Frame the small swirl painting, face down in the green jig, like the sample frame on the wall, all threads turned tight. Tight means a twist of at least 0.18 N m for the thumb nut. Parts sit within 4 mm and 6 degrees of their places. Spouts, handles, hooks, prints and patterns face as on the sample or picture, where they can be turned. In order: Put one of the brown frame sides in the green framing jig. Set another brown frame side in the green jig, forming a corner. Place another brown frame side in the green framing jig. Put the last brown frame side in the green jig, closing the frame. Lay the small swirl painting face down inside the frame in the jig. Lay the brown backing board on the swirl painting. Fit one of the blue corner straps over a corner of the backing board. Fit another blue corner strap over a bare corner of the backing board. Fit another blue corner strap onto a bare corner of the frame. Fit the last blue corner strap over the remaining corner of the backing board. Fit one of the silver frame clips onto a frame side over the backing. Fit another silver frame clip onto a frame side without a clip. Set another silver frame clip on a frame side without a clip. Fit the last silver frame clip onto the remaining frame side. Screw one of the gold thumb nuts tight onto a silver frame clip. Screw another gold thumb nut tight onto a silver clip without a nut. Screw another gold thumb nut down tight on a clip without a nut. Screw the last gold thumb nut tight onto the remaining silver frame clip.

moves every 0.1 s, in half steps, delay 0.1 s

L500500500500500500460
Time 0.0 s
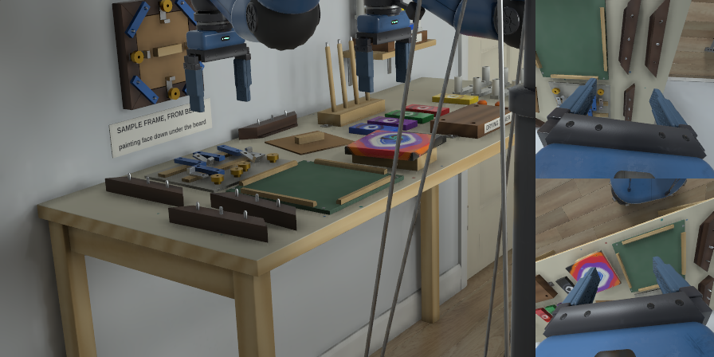C517 R552585656500600500426500432094e599550596 L477585634500600500426500433094e506540561

R502502502 L502504498500500500460
R506506508 L506512493500500500460
R515516524 L516532485500498500500
R528528541 L526558475
R538540558 L535580465500498500464
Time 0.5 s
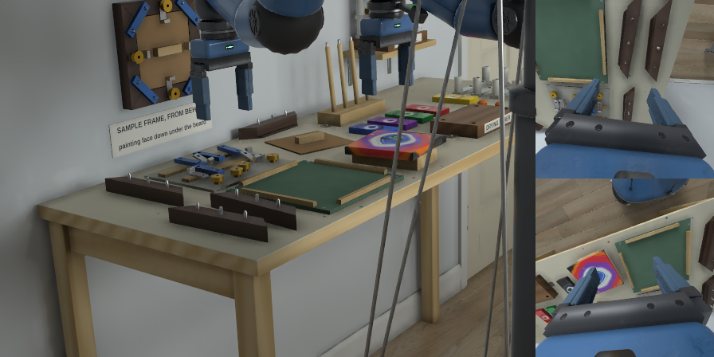C517 R554588660500600500426500432094e599550597 L479590632500600500427500432077e507541559

R547548572 L540594458500496500500
R552554579 L540592458502496500500
R552556579 L535580463502496500500
R551556581 L527558473
R551554581 L516532485
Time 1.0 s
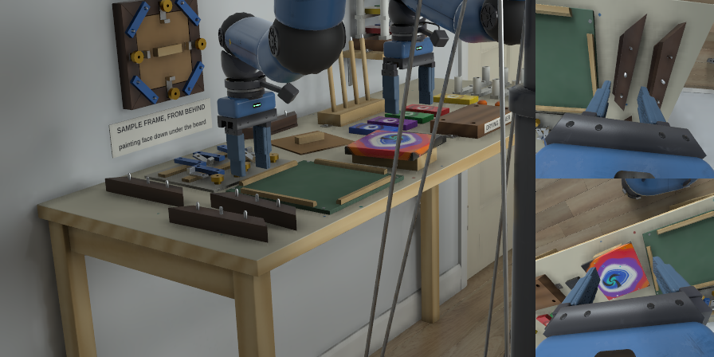C517 R567602680500600499426499432094e596549605 L489614622500600500429500430048e513546546

R547548572 L505512495
R540540560 L500504498
R527528543
R515514524
R506506510
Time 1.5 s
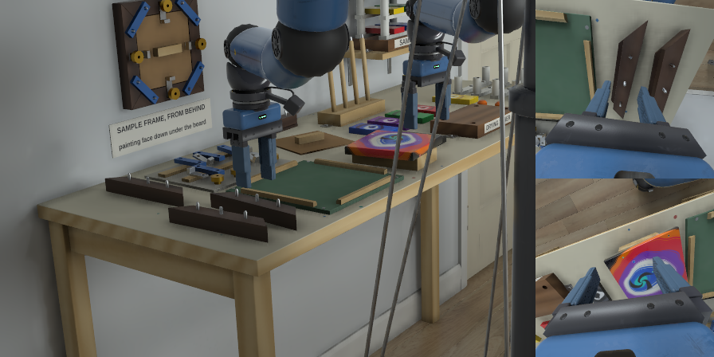C517 R577613696500600499426499432094e595546618 L491617620500600500429500430048e514547544

hold
hold
hold
hold
L502508502
L500518500
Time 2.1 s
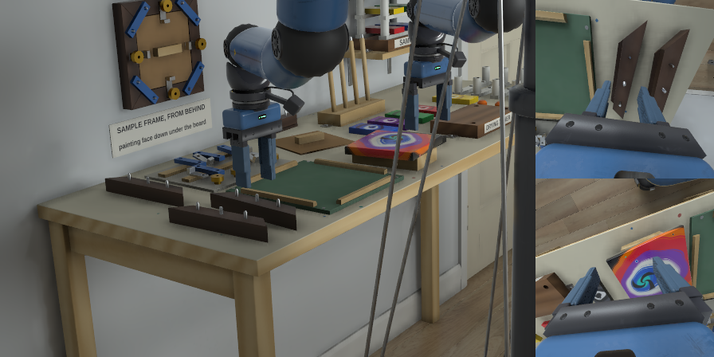C517 R578614697500600500426500432094e595546619 L491617620500600500429500430048e514547544

L500532500
L498542500
L500542500
L500534502
L500522500
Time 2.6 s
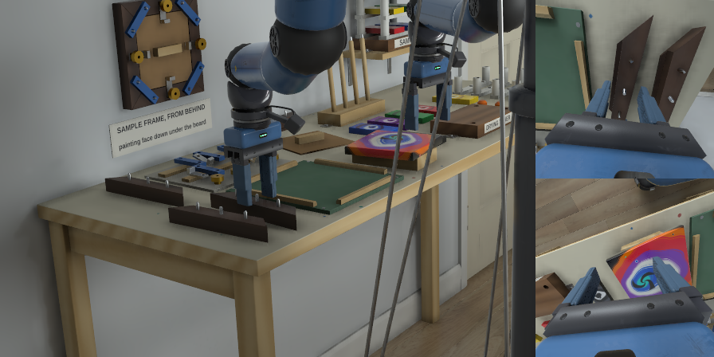C517 R578614697500600500426500432094e595546619 L491626620500600500429500430048e513546547

L500512498
L500506500
hold
hold
L500498500500500500460
L500498500500500500460
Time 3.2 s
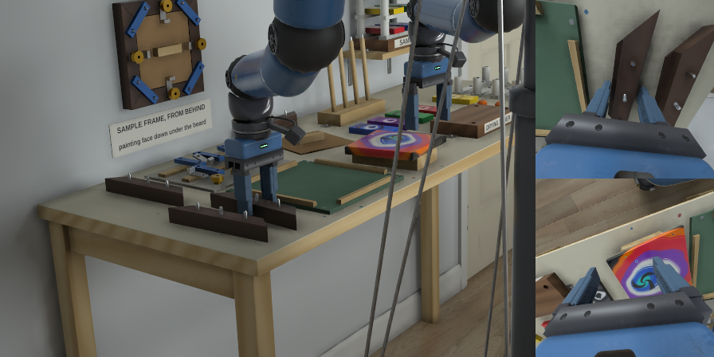C517 R578614697500600500426500432094e595546619 L490629621500600500429500430048e513546548

L500500498500500500460
L500500498
hold
L500498500500500500461
hold
hold
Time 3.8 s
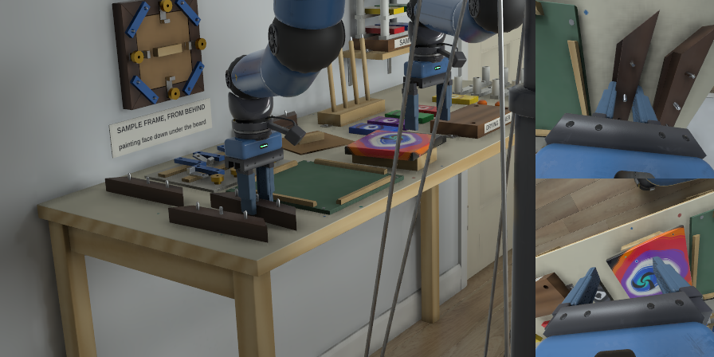C517 R578614697500600500426500432094e595546619 L491629620500600500429500430031e513546548

L500500500
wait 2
L500492500
L500482500
L500464500
L503448503500498500500
L509446514
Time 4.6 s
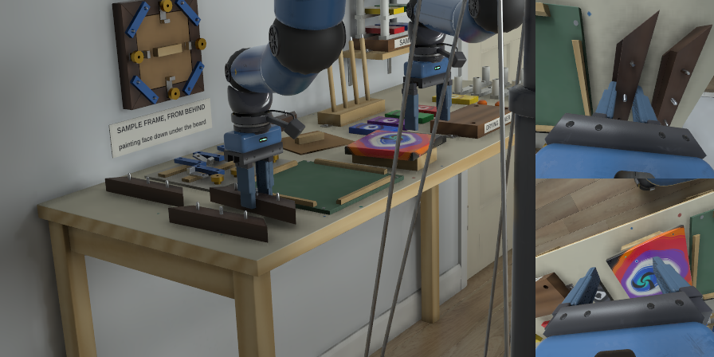C517 R578614697500600500426500432094e595546619 L490625621500600500429500430031e513546546

L518454531498496500500
L529470552498492500500
L540488568500490500500
L541496571500492500500
L535498561500494500500
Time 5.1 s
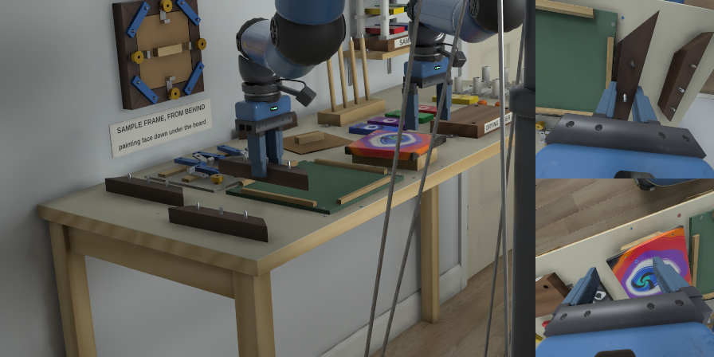C517 R578614697500600500426500432094e595546619 L497616631500600500433500426031e514543554

L524498540502494498500
R500498498 L512498519
hold
L500498500
hold
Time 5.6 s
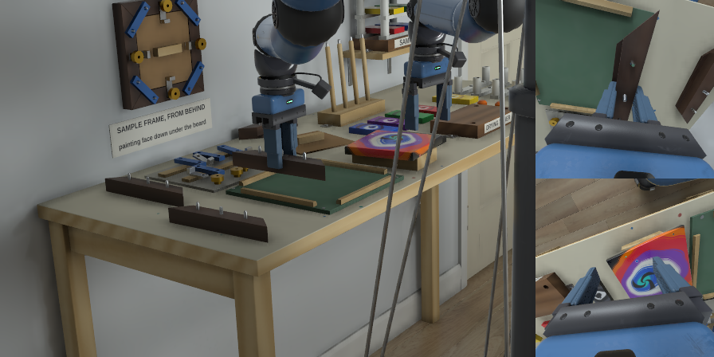C517 R578614697500600500426500432094e595546619 L502615641500600500436500423031e514539564

hold
hold
L502506500500500502500
L502514500
L502528500
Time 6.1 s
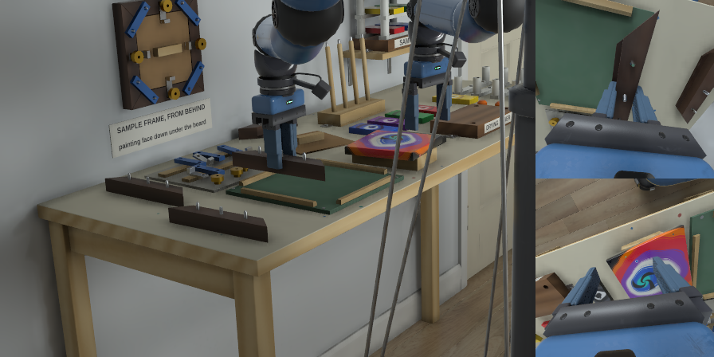C517 R578614697500600500426500432094e595546619 L502616641500600500436500423031e514539564

L502542502
L502542502
L502534500
L500522500
L500512498
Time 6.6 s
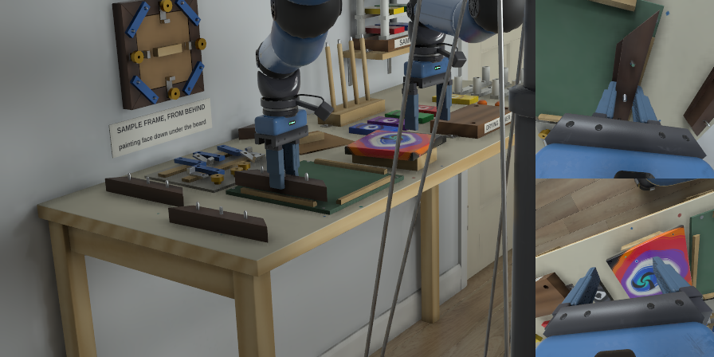C517 R578614697500600500426500432094e595546619 L503626642500600500436500423031e514537568

hold
hold
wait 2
L500500500500500500515
hold
hold
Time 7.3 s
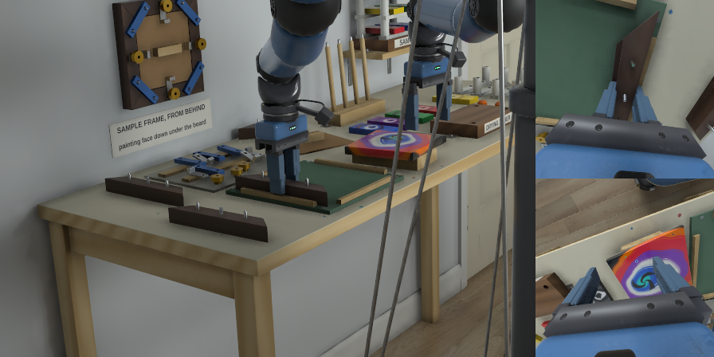C517 R578614697500600500426500432094e595546619 L503627642500600500436500423031e514536569

hold
hold
hold
L500494500
L500486500
L500472500
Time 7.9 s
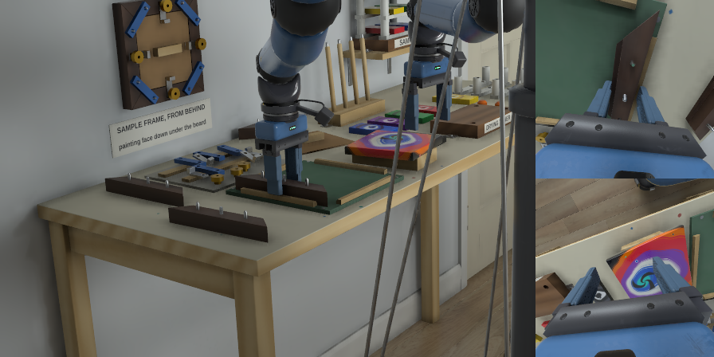C517 R578614697500600500426500432094e595546619 L503627642500600500436500423046e514536569

L500454498
L491450486500500500503
L475462466
L456480441500498500500
L440494419500496500500
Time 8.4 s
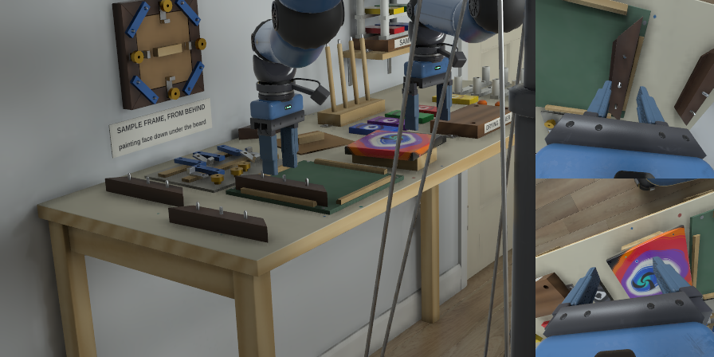C517 R578614697500600500426500432094e595546619 L500617638500600500436500423046e514541561

L431502406498496500500
L427504404498496500500
L432502409500496500500
L442502421500496502500
L458502441498496502500
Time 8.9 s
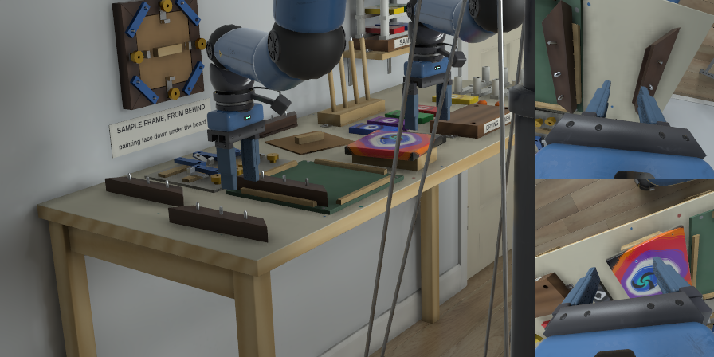C517 R578614697500600500426500432094e595546619 L482616614500600501439501421049e513547541

L475502466
L487500487
hold
L500500500
hold
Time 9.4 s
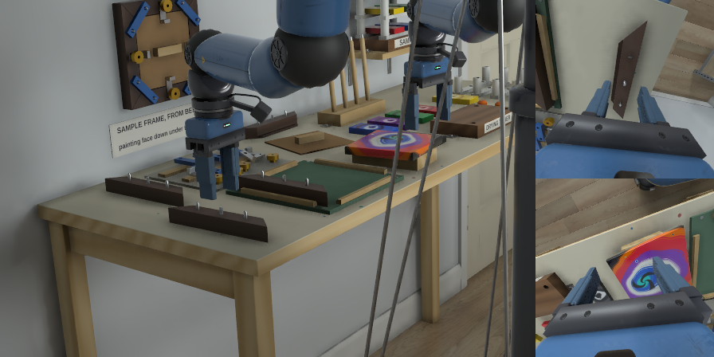C517 R578614697500600500426500432094e595546619 L476616606500600500440500420049e513548536

hold
hold
L500508500
L500518500
L500532500
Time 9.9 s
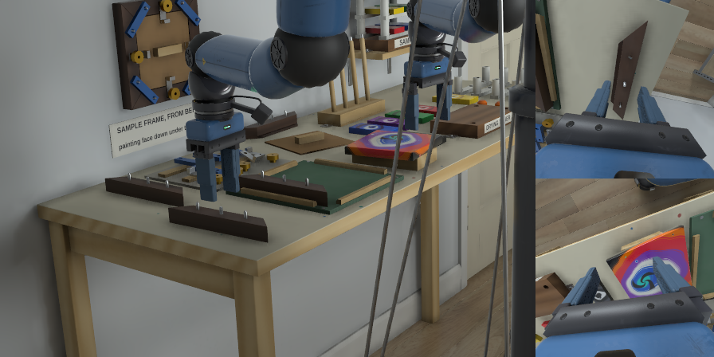C517 R578614697500600500426500432094e595546619 L476618606500600500440500420049e513548536

L500544500
L500542500
L500534500
L500524500
L500514498
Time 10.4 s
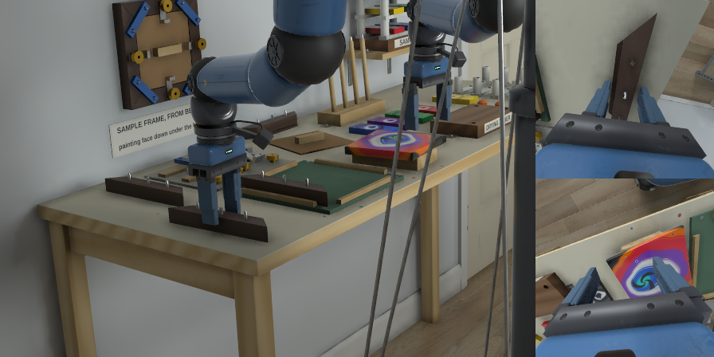C517 R578614697500600500426500432094e595546619 L476628606500600499440499420049e512548538

hold
L500500500
L500500500500500500460
L500500500500500500460
L500498500500500500460
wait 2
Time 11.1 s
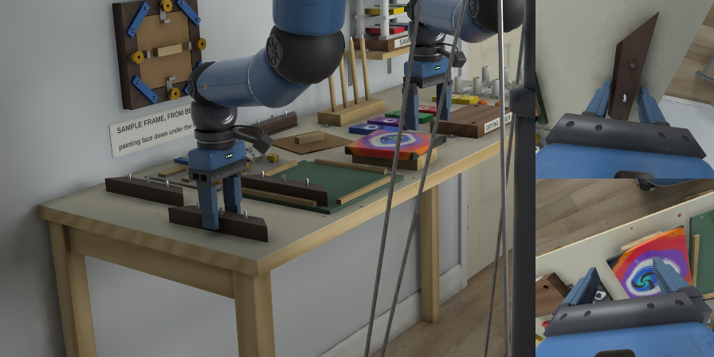C517 R578614697500600500426500432094e595546619 L476629606500600500440500420042e512548538

L500500500500500500465
hold
hold
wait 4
L500490500
L500478500
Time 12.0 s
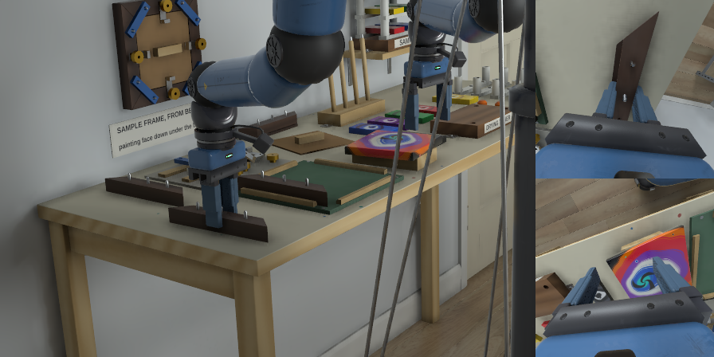C517 R578614697500600500426500432094e595546619 L476629606500600499440499420031e512548538

L502458500500498500500
L507442504500494500500
L526446514500482500500
L545460529500468500500
L570478545500452500500
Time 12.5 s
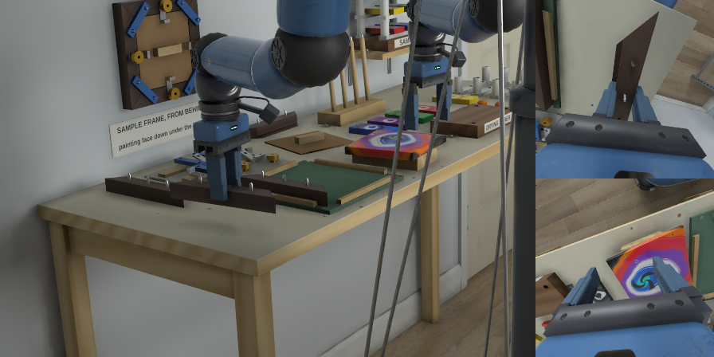C517 R578614697500600500426500432094e595546619 L480617608500600500449500414031e514548536

L589490559500436498500
L600498566500428498500
L604500567502424500500
L606500567502424500500
L605498569502424498500
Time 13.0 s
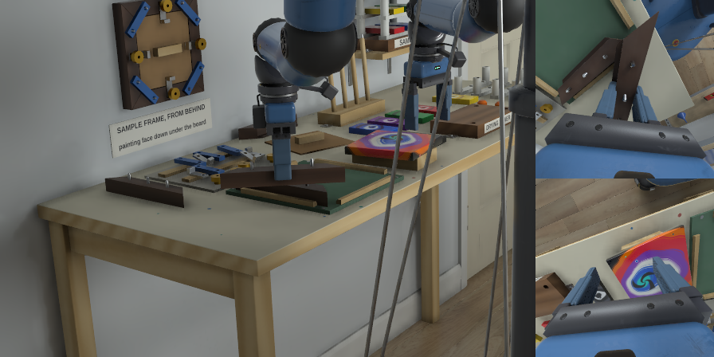C517 R578614697500600500426500432094e595546619 L505615624499600500510500400031e517547545

L604498567500424498500
L600498564500426498500
L588498557502436498500
L569500546502448498500
L543500528500466500500
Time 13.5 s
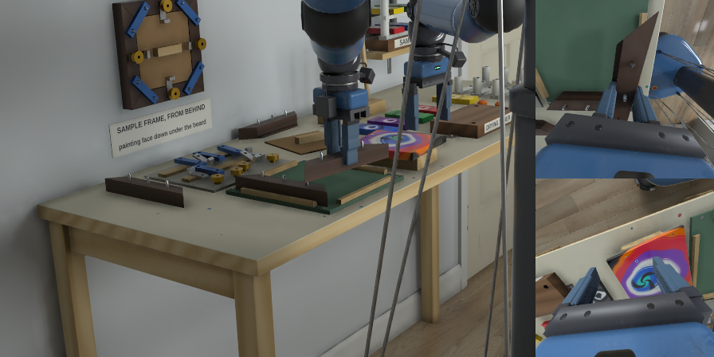C517 R578614697500600500426500432094e595546619 L531615641500600500569500427031e524540562

L522498513500484500500
L507498504
hold
hold
hold
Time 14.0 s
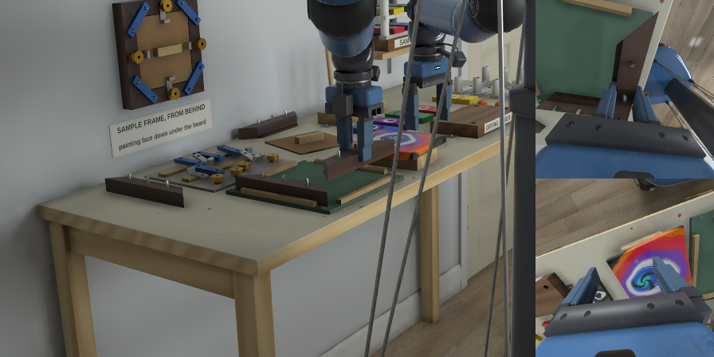C517 R578614697500600500426500432094e595546619 L536615644500600500577500436031e526538567

hold
L500506502500498500500
L501514504
L501530506
L501542504
L498542500
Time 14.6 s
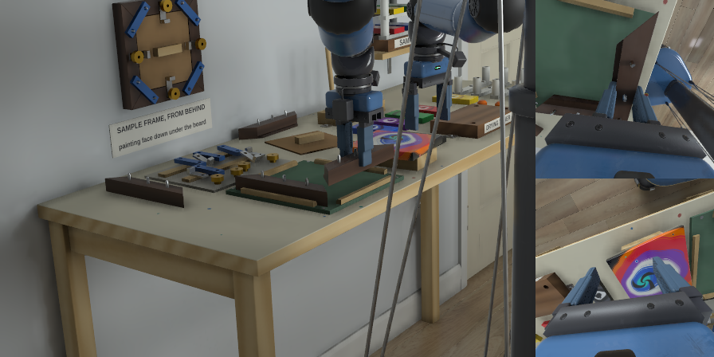C517 R578614697500600500426500432094e595546619 L536619645500600500577500436031e527536570

L497532497
L497520497500500500500
L498510500
L498504498
hold
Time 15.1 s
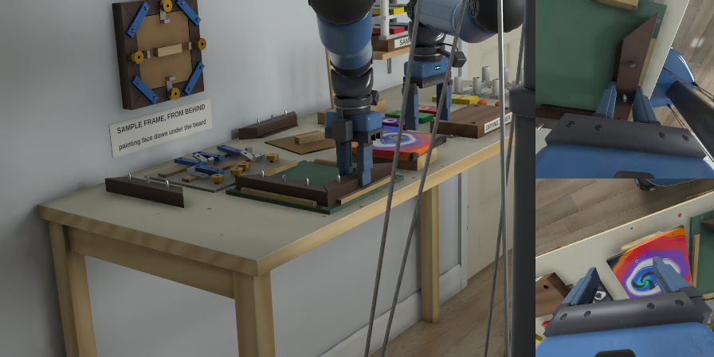C517 R578614697500600500426500432094e595546619 L535627645500600500577500436031e527533574

hold
hold
L500500500500500500515
hold
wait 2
L500500500
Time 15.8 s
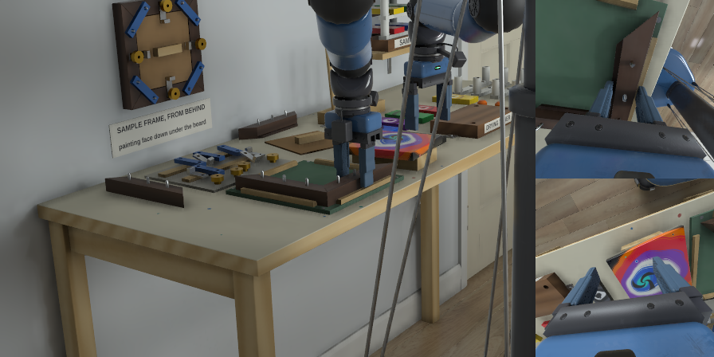C517 R578614697500600500426500432094e595546619 L535627645500600500577500436046e527533574

hold
R500494500 L500494500
R500484500 L500486500
R500462498 L500470498
R500434498 L500450498
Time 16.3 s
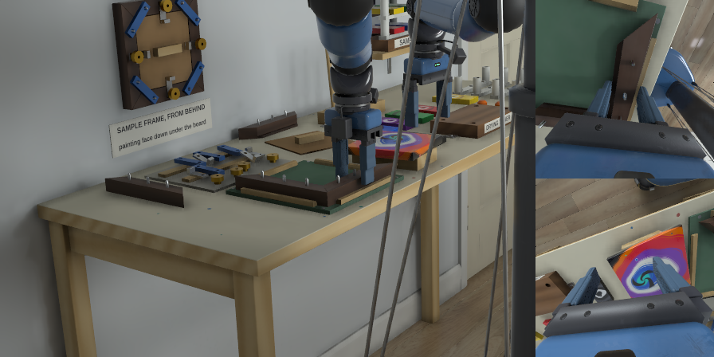C517 R578611697500600500426500432094e595546619 L535625645500600500577500436046e527534573

R500416500 L482442498500512500500
R500410500 L449450497498532500500
R500428500 L417458496498552500500
R498458500 L397460495500566500500
R498482500 L385464492500574500500
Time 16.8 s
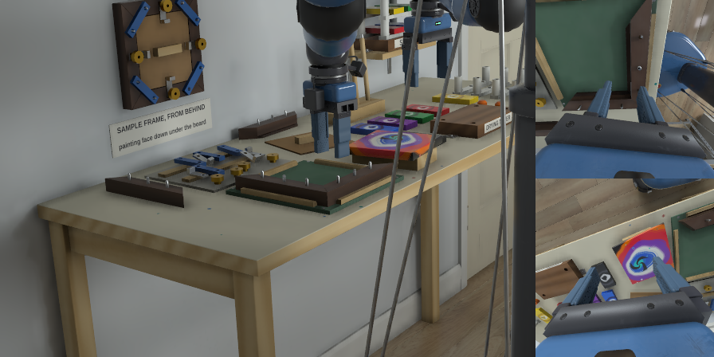C517 R578591697500600500426500432094e595546620 L522611644500600500556500417046e522538566

L380464493500576500500
L380464493500578502500
L382462494500578502500
L382462494500578500500
L380462493500578500500
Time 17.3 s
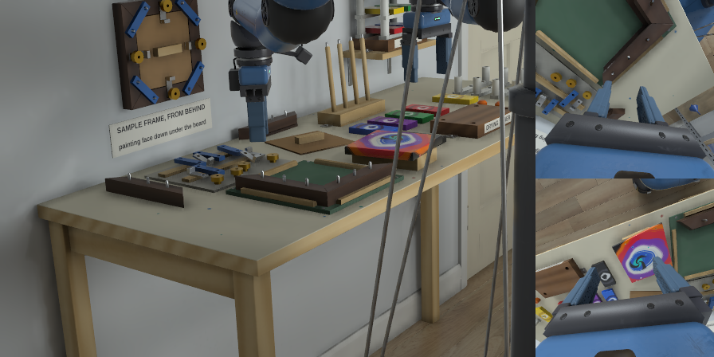C517 R578590697500600500426500432094e595546620 L489601642500600500486500401046e511538565

R500498500 L381464492500578502500
L383464492500576502500
L393466494500570500500
L411472494500558500500
L437480496500542502500
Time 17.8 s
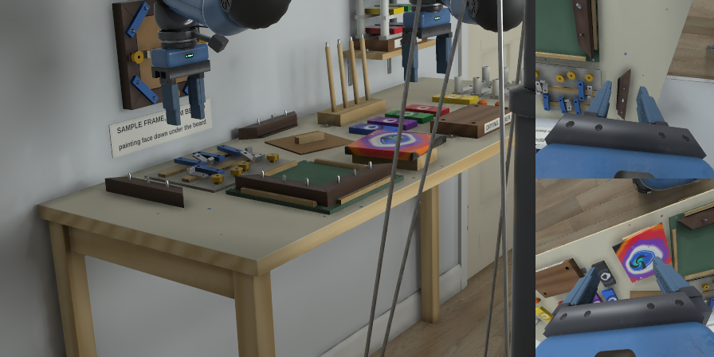C517 R578589697500600500426500432094e595546620 L458592640501600500426501433046e497533569

L466488498500524502500
L486492499500512502500
hold
L500500500500500500500
hold
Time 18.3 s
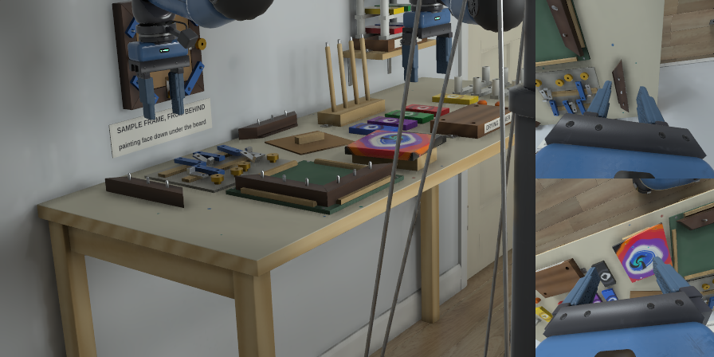C517 R578589697500600500426500432094e595546620 L451589640500600500416500446046e492530571

hold
B501497502
B506489509
B512478519
B518468528
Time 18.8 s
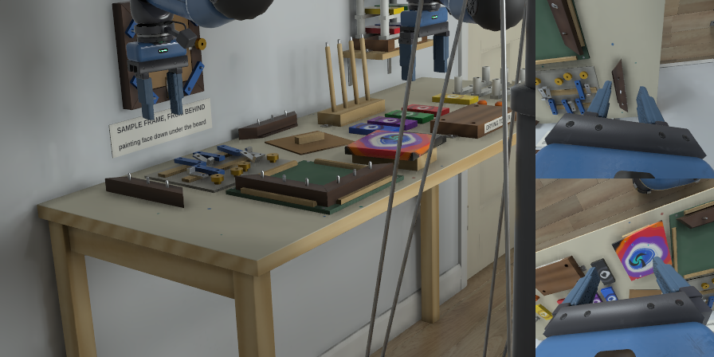C517 R576589699500600501428500431094e594546622 L450589640500600500417500444046e492530572

B524458535
B528451540
B530448544
B531447546
B531448545
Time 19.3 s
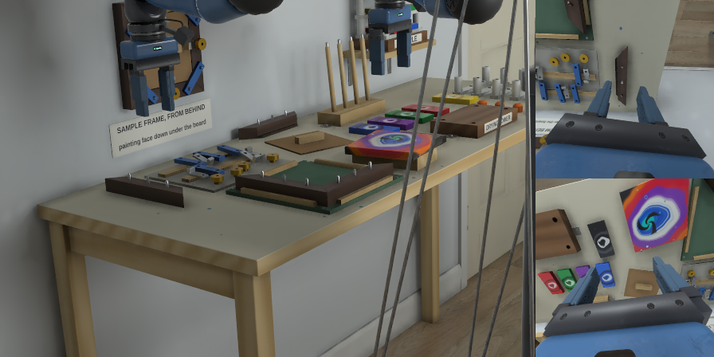C517 R561590727500600500439500421094e591546650 L446590650500600500426500433046e496530586

B528452542
B524458537
B520466531
B514475522
B508486513
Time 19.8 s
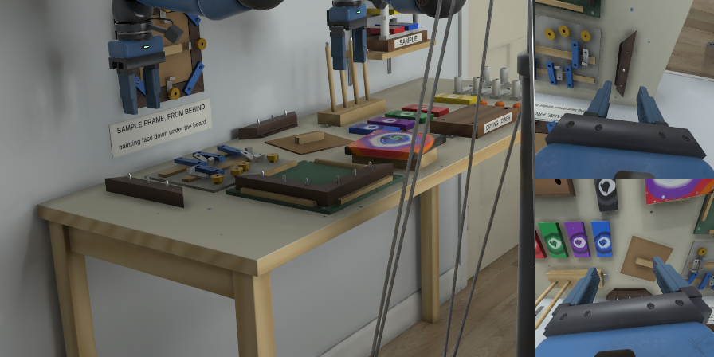C517 R542590750500600500450500413094e582546680 L439590657500600500437500423046e498530602

hold
hold
hold
hold
hold
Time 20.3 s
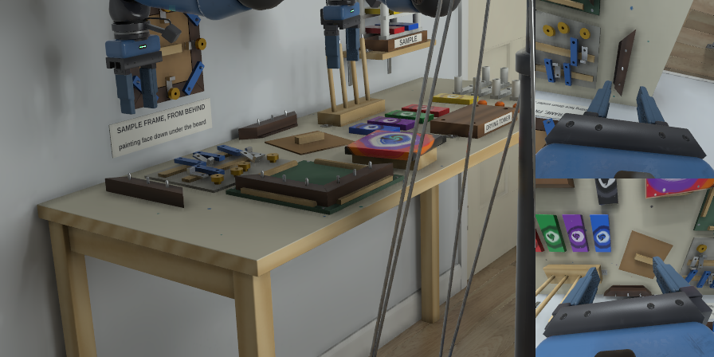C517 R540589750500600500452500412094e580546684 L438589656500600500438500422046e498530604

hold
R500504504 L500504504 B500500500
R500510500e500512500 L500512500e500512500
R500524496e500528500 L500524496e500528500
R501538494e501540498 L501538494e500540500
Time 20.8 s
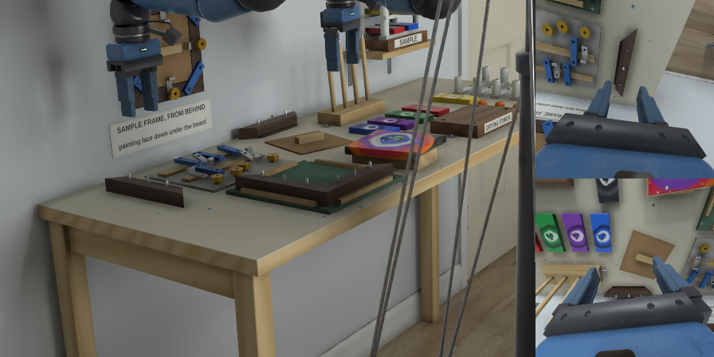C517 R540592751500600500452500412094e580547684 L438592657500600500438500422046e498530604

R501548498e501542498 L500548500e500542500
R499552502e501542498 L499552502e500542500
R500546504e500542500 L501544503e500540500
R499538502e500540500 L500538500e500540500
R501536498e500540500 L501536498e500540500
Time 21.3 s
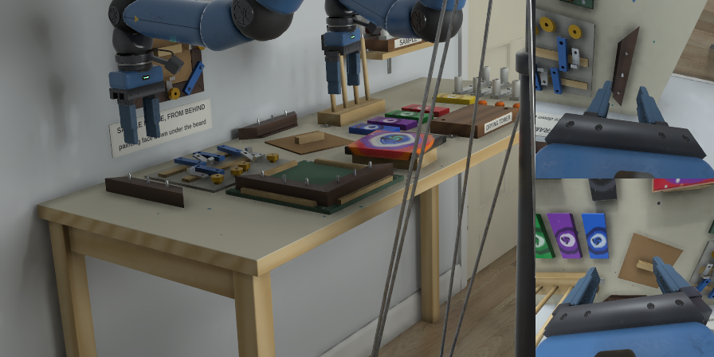C517 R540605751500600500452500412094e580558683 L438605656500600500438500422046e498542604

R501538498e500540500 L501538498e500540500
R501538498e500540500 L501538498e500540500
R500534500e500540500 L500536500e500540500
R500526500e499540502 L499526502e500540500
R500512500 L500512500
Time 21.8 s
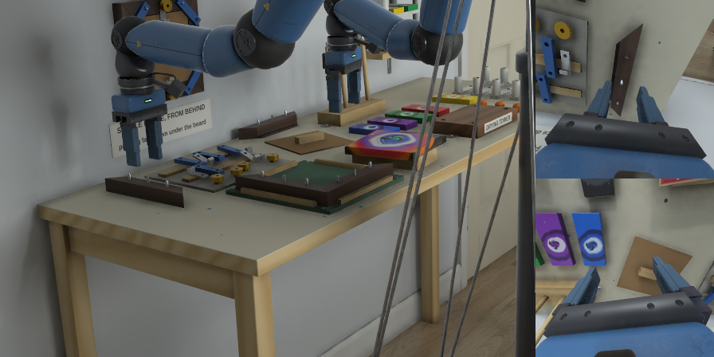C517 R540615751500600500452500412094e580569683 L438615656500600500438500422046e498553604

hold
hold
L501500498
hold
L499500502500500500503
